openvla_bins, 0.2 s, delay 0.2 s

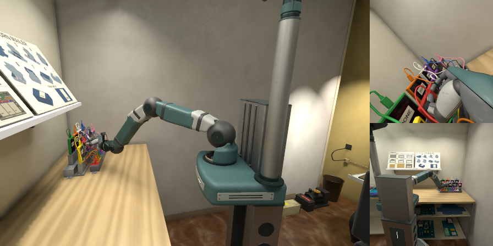R -608 116 1090, -98 9 -17, -18 -21 96, 1, tips 16 36 105, 18 59 108, 7 44 63. Base. Camera 501, 3 -98 -20

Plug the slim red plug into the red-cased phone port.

128 118 125 122 128 128 0 128 128 128 128 129 129 128 129 127 128 128 128
